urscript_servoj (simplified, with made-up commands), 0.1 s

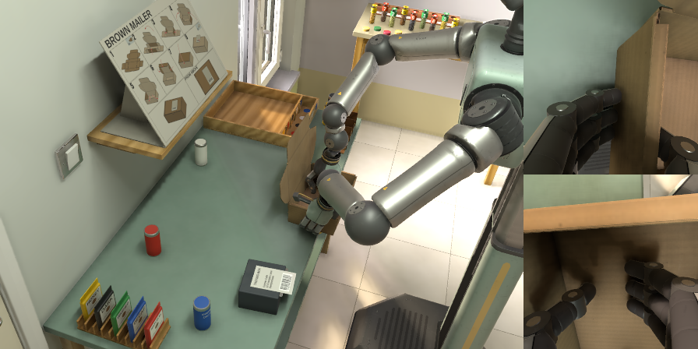R joints 72 14 -112 85 -61 -21 -17, 478 -45 823, 10 0 -99, -99 4 -10, 31, tips 0 -25 145, 23 23 146, 0 23 147, -23 24 147. L joints 50 44 -89 104 -42 -38 -143, 469 125 825, 30 -21 -93, -5 -98 21, 5, tips 0 23 144, 23 2 144, 0 1 145, -23 0 145. Torso joints 863. Base. Camera 242 1343 2023, 24 -74 -63, -94 -34 4
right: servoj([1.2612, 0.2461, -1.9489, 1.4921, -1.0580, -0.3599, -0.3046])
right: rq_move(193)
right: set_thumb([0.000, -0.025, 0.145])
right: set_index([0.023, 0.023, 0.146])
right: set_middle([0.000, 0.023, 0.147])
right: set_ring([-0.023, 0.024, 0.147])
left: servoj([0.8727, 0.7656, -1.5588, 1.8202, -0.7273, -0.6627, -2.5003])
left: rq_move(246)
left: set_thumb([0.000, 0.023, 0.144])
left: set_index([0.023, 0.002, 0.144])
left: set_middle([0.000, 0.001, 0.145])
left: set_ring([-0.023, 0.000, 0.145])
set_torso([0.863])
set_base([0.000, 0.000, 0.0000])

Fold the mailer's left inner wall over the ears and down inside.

right: servoj([1.2422, 0.2406, -1.9626, 1.4771, -1.0281, -0.3851, -0.3088])
right: set_thumb([0.000, -0.025, 0.144])
right: set_index([0.023, 0.033, 0.149])
right: set_middle([0.000, 0.023, 0.148])
right: set_ring([-0.023, 0.026, 0.149])
left: servoj([0.8463, 0.8126, -1.5523, 1.8285, -0.6173, -0.5772, -2.5657])
left: rq_move(255)
left: set_thumb([0.000, 0.007, 0.138])
left: set_index([0.023, 0.009, 0.140])
left: set_middle([0.000, 0.010, 0.140])
left: set_ring([-0.023, 0.012, 0.140])
set_torso([0.862])
set_base([0.000, 0.000, -0.0001])
